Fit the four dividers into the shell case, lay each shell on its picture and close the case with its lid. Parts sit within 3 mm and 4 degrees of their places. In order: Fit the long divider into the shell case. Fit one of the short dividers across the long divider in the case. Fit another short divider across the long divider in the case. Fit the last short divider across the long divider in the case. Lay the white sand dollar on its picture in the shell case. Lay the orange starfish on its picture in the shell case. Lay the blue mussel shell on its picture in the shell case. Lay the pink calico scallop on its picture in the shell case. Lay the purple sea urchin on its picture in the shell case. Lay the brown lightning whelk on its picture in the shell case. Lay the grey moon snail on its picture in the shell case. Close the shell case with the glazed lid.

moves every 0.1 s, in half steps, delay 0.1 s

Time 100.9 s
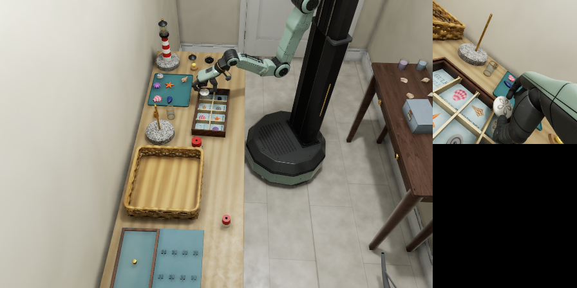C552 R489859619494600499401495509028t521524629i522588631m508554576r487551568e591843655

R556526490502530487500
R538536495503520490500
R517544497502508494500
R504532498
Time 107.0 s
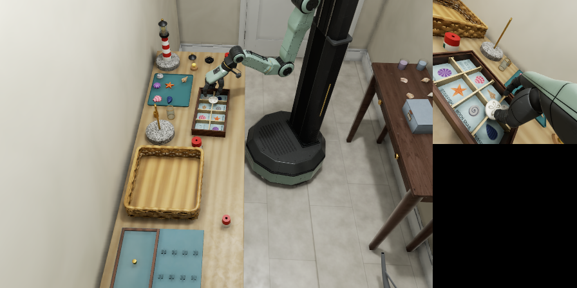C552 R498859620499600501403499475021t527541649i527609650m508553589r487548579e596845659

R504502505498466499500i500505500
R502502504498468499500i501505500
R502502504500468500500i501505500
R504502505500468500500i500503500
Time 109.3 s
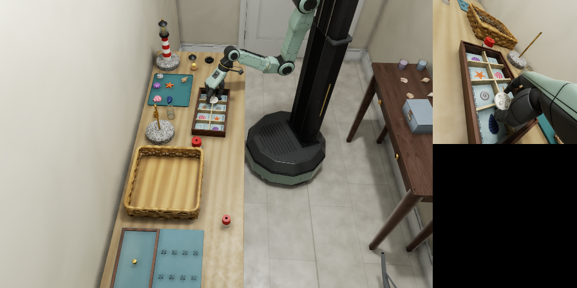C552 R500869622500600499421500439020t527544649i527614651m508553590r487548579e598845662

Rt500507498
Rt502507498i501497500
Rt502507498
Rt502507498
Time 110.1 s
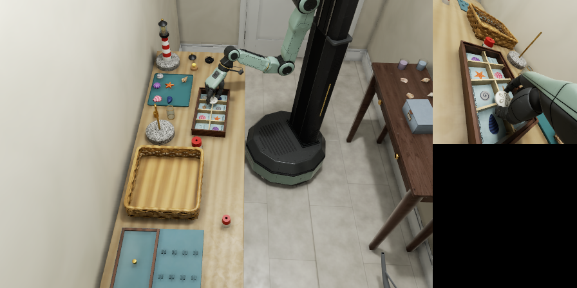C552 R500869622500600499421500439017t529549648i528617650m508553590r487548579e598845662

R500492500
R500482500
R500474500
R500472500
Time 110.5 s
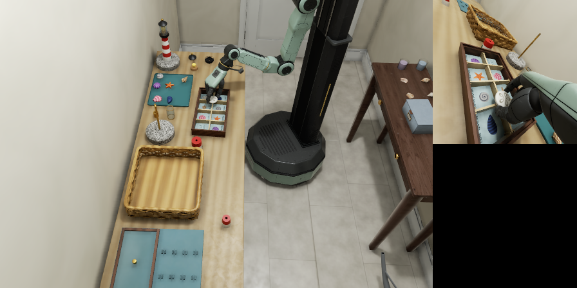C552 R500865622500600499421500439017t529549648i528617650m508553590r487548579e597845662

R500480500501500498500
hold
hold
hold
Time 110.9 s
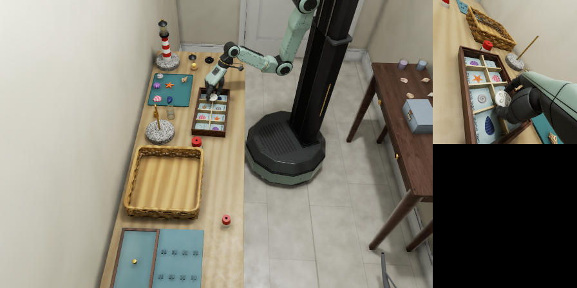C552 R500863622501600500421500439017t529549648i528617650m508553590r487548579e595845661

hold
R492494511
R481488523502500501500
R472488536503498500500
R465488546504498498500
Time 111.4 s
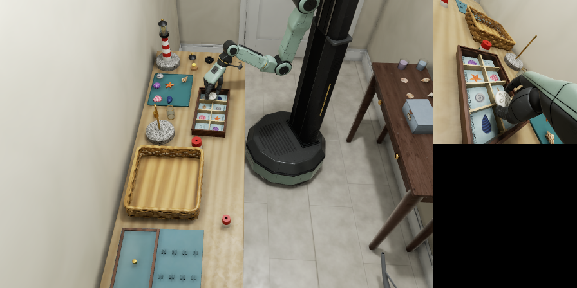C552 R497861625500600501421501439017t529549648i528617650m508553590r487548579e591844661

R469492540504498498500
R480496528504498498500
R490500515
hold
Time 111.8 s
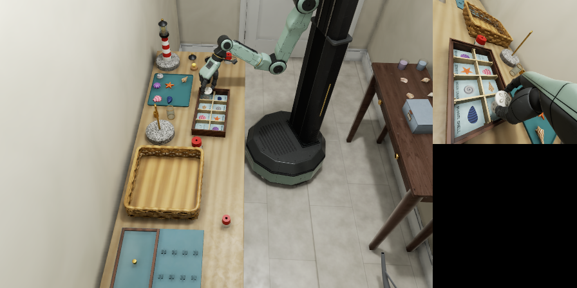C552 R491859633502600503422504438017t529549648i528617650m508553590r487548579e585843662

hold
hold
hold
R500514500
R500528500
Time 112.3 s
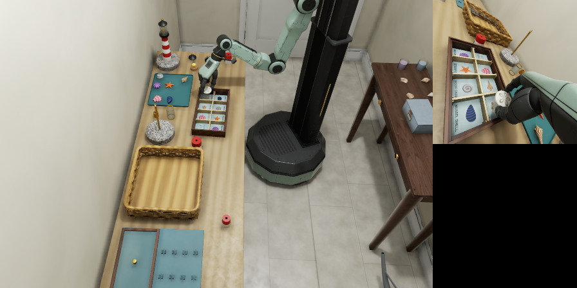C552 R491861633502600503422504438017t529549648i528617650m508553590r487548579e586843662

R499534502
R499530502
R500522500
R500514500
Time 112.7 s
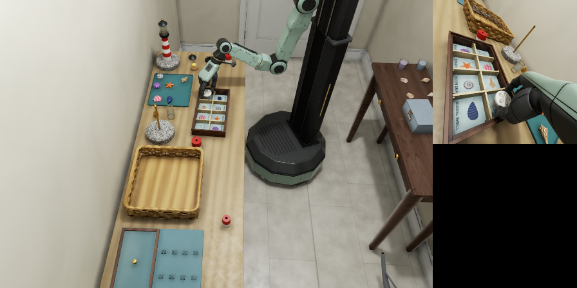C552 R491867634502600503422504438017t529549648i528617650m508553590r487548579e588843662

R500508500
hold
hold
hold
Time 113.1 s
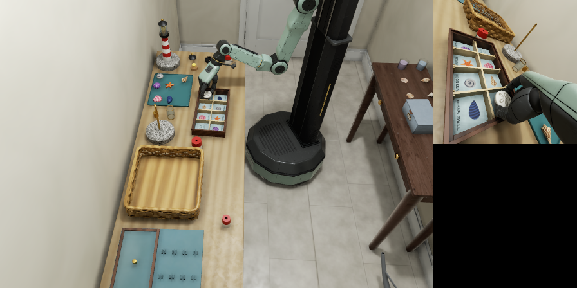C552 R491868634502600503422504438017t529549648i528617650m508553590r487548579e589844662

hold
Rt502494501i500498501
Rt504494501
Rt504494501
Rt502493501i500502500
Rt500493501
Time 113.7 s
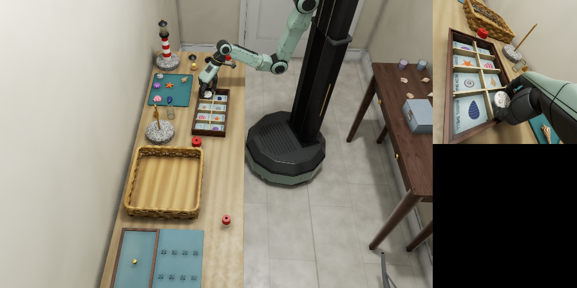C552 R491868634502600503422503438021t532544649i528616651m508553590r487548579e589843662

R503502500t498492501i500502499
Rt496492502i500502500
Rt496493502i500501500
Rt496494502
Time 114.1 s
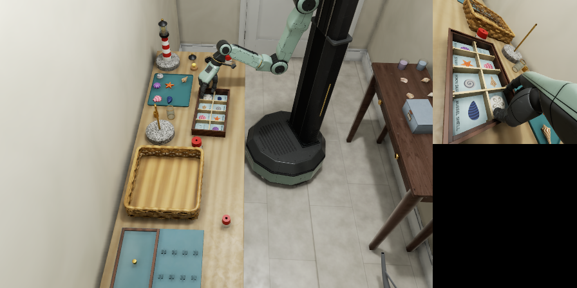C552 R491868633502600503422503438024t530543649i528620651m508553590r487548579e589843662

Ri500502499
Ri500502499
hold
R500500503t498493501i500498500
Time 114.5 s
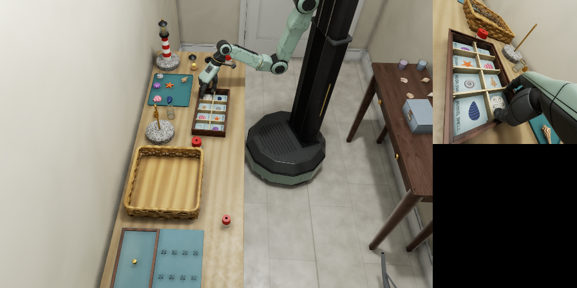C552 R491868633502600503422503438024t530543649i528620650m508553590r487548579e589843662

R500490503i500497500
R500476503i500498500
R500456503t499495501
R498444503i500501500
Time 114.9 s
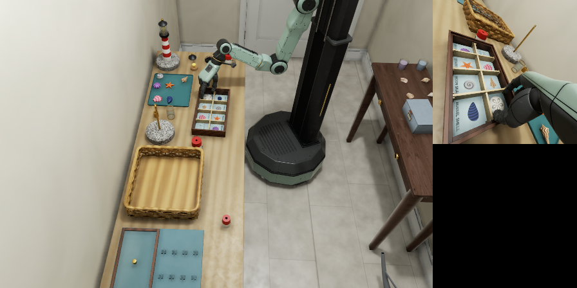C552 R491864634502600503422503438029t528537650i528617650m508553590r487548579e587843662

R491450509t501499501i500502500
R488466514
R492482511
R497494505i499500500
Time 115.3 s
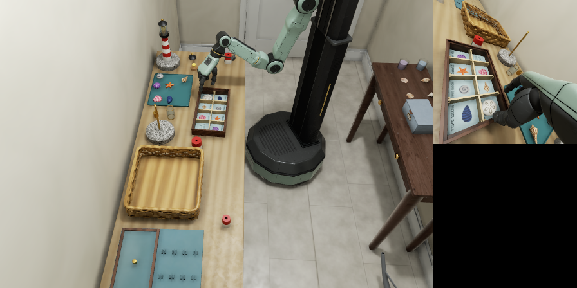C552 R489854636502600503422503438031t529536651i528620650m508553590r487548579e581842662

hold
hold
hold
R500496500
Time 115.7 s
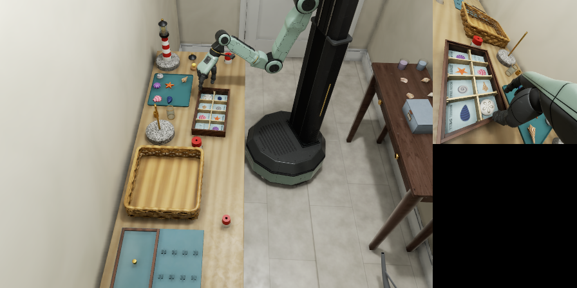C552 R489854636502600503422504438031t529536651i527619650m508553590r487548579e581841662

R500492500
hold
hold
hold
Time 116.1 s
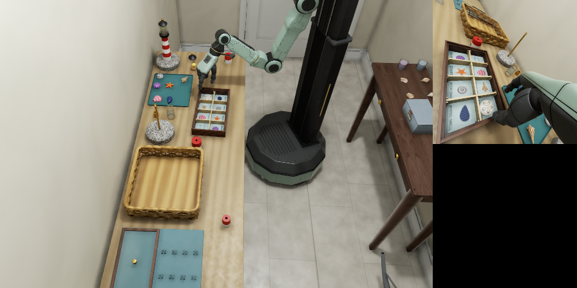C552 R489853636502600503422504438031t529536651i527620650m508553590r487548579e580841662

Rt505502499i500503499m500500501
Rt531518493i502512496m499499518r500499508
Rt550541477i504534483m497535554r498510540
Rt545560459i506543473m497597551r494559563
Rt513567448i506537472m499620514r491612536
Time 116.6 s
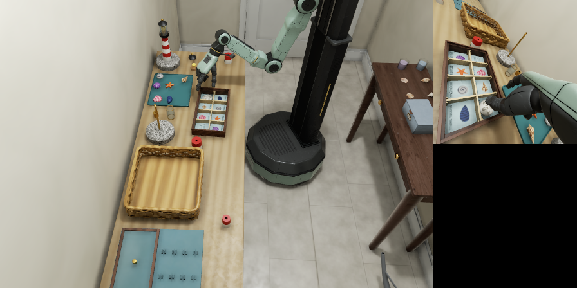C552 R489853636502600503422504438034t586586619i532660629m504618652r483581639e580841662

Rt490550459m501587481r493611493
Rt485526479m501536479r497566471
Rt492507496i500499500m500507494
Rt496496508i501491509m500470518r501493506
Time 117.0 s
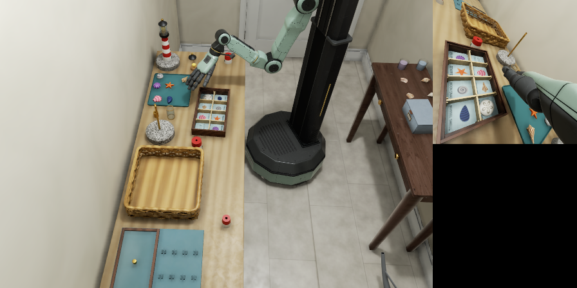C552 R489853636502600503422504438032t573623589i535671617m506677628r477672618e580841662

Rt493486517i503483515m501405515r504435527
Rt483479520i502470523m501379467r508384499
Rt472478515i502475517m501412434r508394447
Rt478487506m501468442r499443432
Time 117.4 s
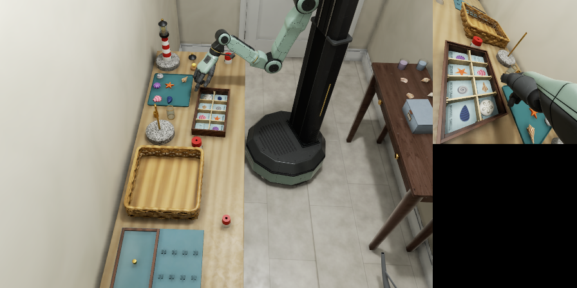C552 R489853636502600503422504438000t553602611i537642641m506551606r485556618e580841662

Rt489492502i500489505r500490457
Rm500500492r501500484
Rt500496501m500501494r501500493
R507500500500504500500r501500496
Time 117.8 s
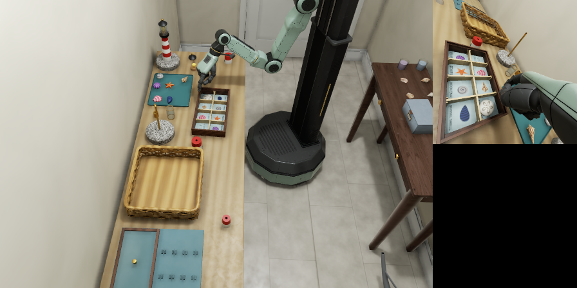C552 R489853636502600503422504438000t542595613i537632645m507547580r486545572e580841662

R519500504500512500500
R533502506502522501500t499500500
R546506508504530501500
R550508509505534496500
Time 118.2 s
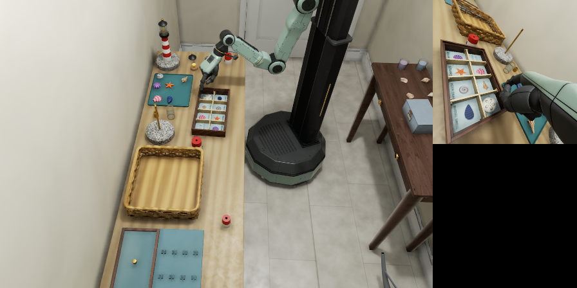C552 R496853637502600504413504451000t541593613i537632645m507548577r487545571e589843662

R550512509507534493500
R547516509508534489500
R544518507510532485500
R535516505510528485500
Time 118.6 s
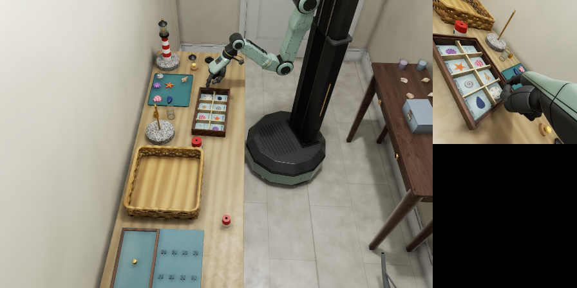C552 R507857639511599509404513476000t541593613i537631645m507548577r487545571e597845662

R527514504506520487500
R515510503504512491500
R506504502
hold
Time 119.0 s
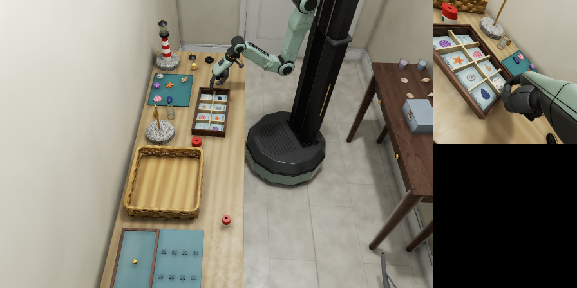C552 R511858640519598510403520487000t541593613i537631645m507548577r487545571e597845661

hold
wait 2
R500520500
R500540500
R502548501
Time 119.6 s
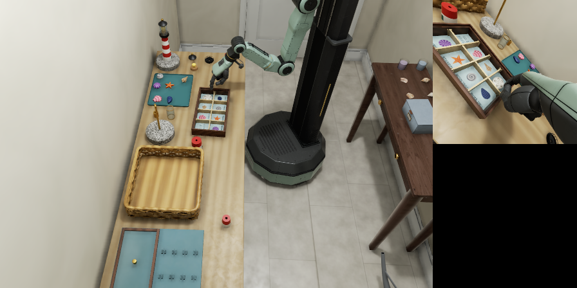C552 R511863640519598511403520486000t541593613i537631645m507548577r487545571e600845662

R502544501
R502534501
R500522500
R500510500
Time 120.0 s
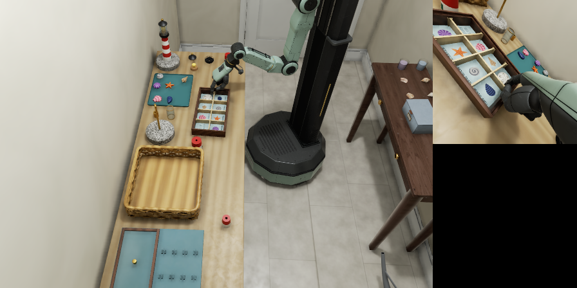C552 R511870640519598511403520486000t541593613i537631646m507548577r487545571e604846663

hold
R498504499
R495504497i500500499
R494504498i500501499
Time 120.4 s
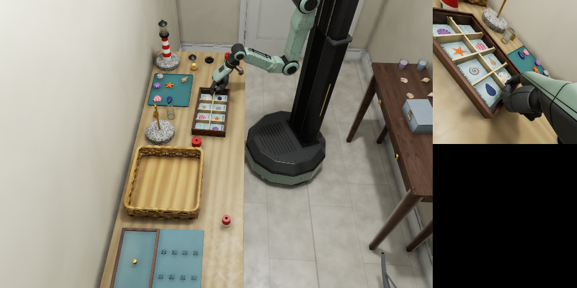C552 R511870640518598510403519486000t541593613i537630646m507548577r487545571e604846663

R496504499
Ri500502499
R498502499
R500492500
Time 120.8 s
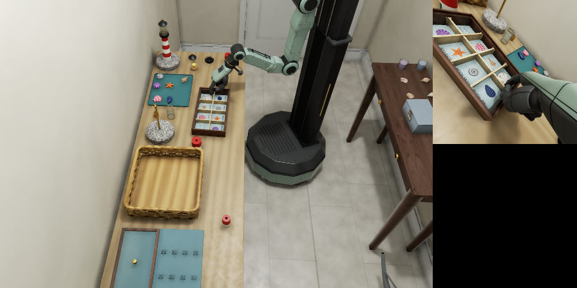C552 R510870640518598510403519486000t541593613i537631645m507548577r487545571e603846663

R500476500i500502500
R497454500
R490440500i500500501
R460454504
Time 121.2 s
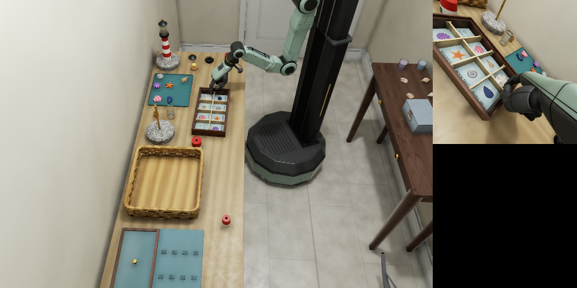C552 R509861640518598510403520486000t541593613i537633645m507548577r487545571e598845661

R434476507i500499500
R434490507
R452494505
R479496502
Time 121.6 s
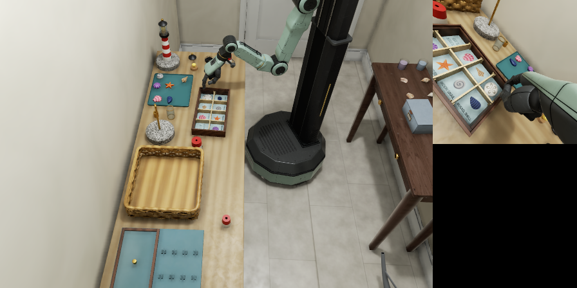C552 R497858641519598511403521486000t541593613i537631645m507548577r487545571e584842659

R496498499
hold
hold
hold
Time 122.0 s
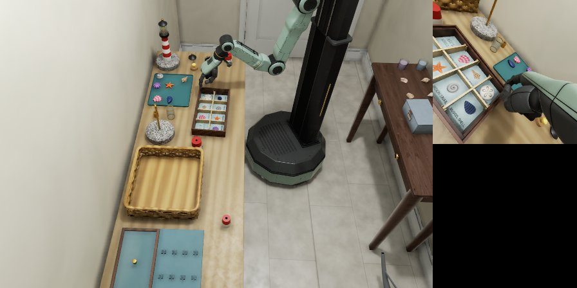C552 R496857641519598511403520486000t541593613i537632645m507548577r487545571e584842659

R500492500
R500482500
hold
hold
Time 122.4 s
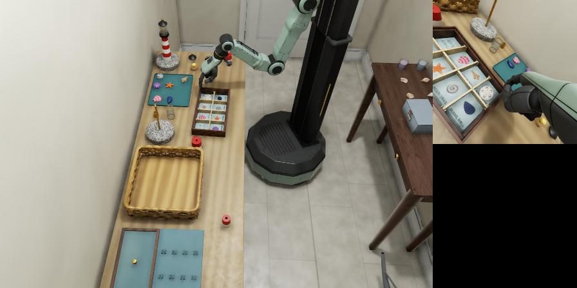C552 R496855641518598511403520486000t541593613i537632645m507548577r487545571e583842659

R500500500
hold
hold
Rt500492509i498499501m500500501
Rt496467528i492498502m500501504r500500502
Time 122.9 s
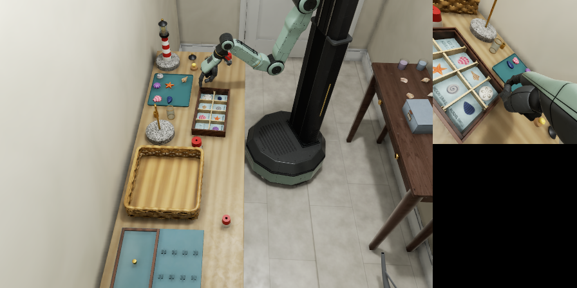C552 R496855641519598511403520486000t541593614i537632645m507548577r487545571e582842659

Rt489434536i489495503m501501506r500501505
Rt481410524i487494502m501503509r500502507
Rt484436509m500503508r500503507
Rt489458497i495498501
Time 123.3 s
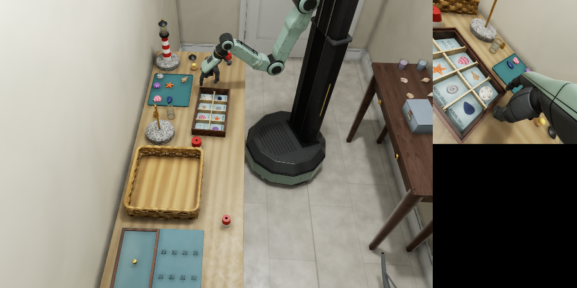C552 R496855641519598511403520486064t524505651i522626648m508551587r487547578e582842659

Rt495482496m500502503
hold
hold
R490498503498504506500t500506501i500492502
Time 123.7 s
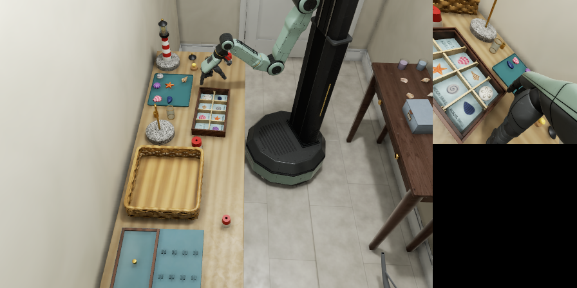C552 R496855641519598511403520486082t520488648i520625648m508553590r487549580e582842659

R478494507498510513500t500510501i499489502
R466490510497514518500t500512501i500488501
R458488512495518524500t500511500i500489500
R454488514494522525500t500510500i500490500
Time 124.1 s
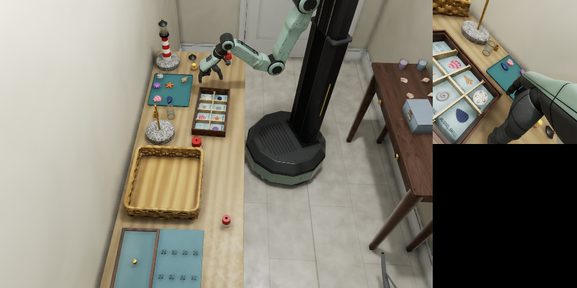C552 R488853643507600507400507496061t520501649i520610650m508553590r487549580e584842659

R452488513494524525500t500510499i500490497
R446490513494524525500t500509495i500490491
R441492514495526524500t500510488i501490486
R432496516494530518500t501510484i502491484
